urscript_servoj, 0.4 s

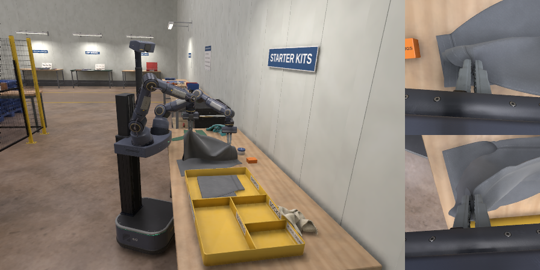R joints -12 27 23 102 -29 69 -67, 405 -59 1088, 0 -1 -100, 90 43 0, 6. L joints -1 63 12 52 -13 59 -61, 670 75 971, 12 -36 -93, -95 -32 0, 4. Torso joints 581. Base. Camera 979 -1710 1594, -27 92 -30, 96 29 2
servoj([-0.2077, 0.4661, 0.4066, 1.7721, -0.5105, 1.1980, -1.1693]) # right
rq_move(241) # right
servoj([-0.0150, 1.0989, 0.2163, 0.9052, -0.2210, 1.0352, -1.0625]) # left
rq_move(245) # left
set_torso([0.581])
set_base([0.000, 0.000, 0.0000])

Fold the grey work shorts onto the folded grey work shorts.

servoj([-0.2060, 0.4666, 0.4056, 1.7705, -0.5112, 1.1987, -1.1707]) # right
rq_move(240) # right
servoj([-0.0168, 1.1018, 0.2160, 0.9014, -0.2211, 1.0361, -1.0615]) # left
rq_move(251) # left
